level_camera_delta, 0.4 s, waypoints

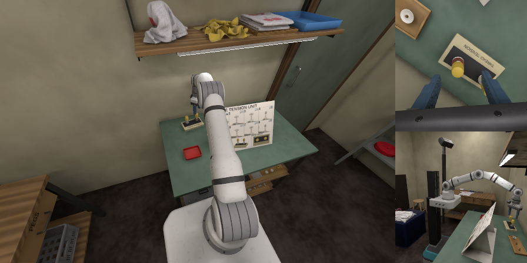R -4 662 809, -1 100 -1, -43 -1 -90, 62. Base. Head -18 48. Camera 809, 0 74 67, 100 0 0

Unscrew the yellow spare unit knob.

R501503501501500499500 B500500500
